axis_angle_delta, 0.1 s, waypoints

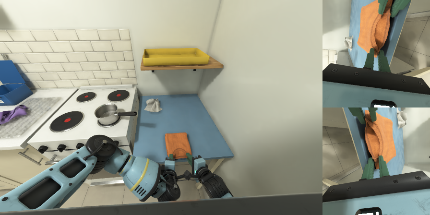R 389 -176 825, 85 25 -46, 47 3 88, 15. L 387 -75 827, 87 -18 -47, -48 -1 -88, 12. Base. Head -3 40. Camera 102 -4 1448, 76 -4 -64, -5 -100 0

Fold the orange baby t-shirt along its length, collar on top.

right position: 0.0 0.0 0.1; rotation: 0.00 1.00 0.02 0.4
left position: 0.0 0.0 0.1; rotation: -0.48 0.88 -0.06 0.6
base: 0.0 0.0 0.0
